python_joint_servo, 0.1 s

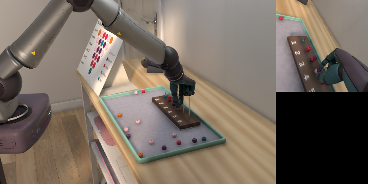R joints -5 47 17 86 33 24 -72, 599 248 58, 0 0 -100, 52 85 0, 5, tips 15 32 125, 16 61 126, 7 44 68, -10 41 60, -22 41 55. Torso joints 690. Camera 521 -921 598, -6 92 -39, 100 4 -5
arm.servo_j([-0.083, 0.818, 0.295, 1.505, 0.574, 0.425, -1.265])
arm.gripper.move(0.005)
arm.move_thumb(0.015, 0.032, 0.125)
arm.move_index(0.016, 0.061, 0.126)
arm.move_middle(0.007, 0.044, 0.068)
arm.move_ring(-0.010, 0.041, 0.060)
arm.move_little(-0.022, 0.041, 0.055)
torso.move(0.690)

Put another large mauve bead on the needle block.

arm.servo_j([-0.081, 0.820, 0.299, 1.507, 0.575, 0.420, -1.269])
arm.gripper.move(0.010)
arm.move_thumb(0.015, 0.028, 0.124)
arm.move_index(0.016, 0.065, 0.126)
arm.move_middle(0.006, 0.044, 0.067)
arm.move_little(-0.021, 0.040, 0.055)
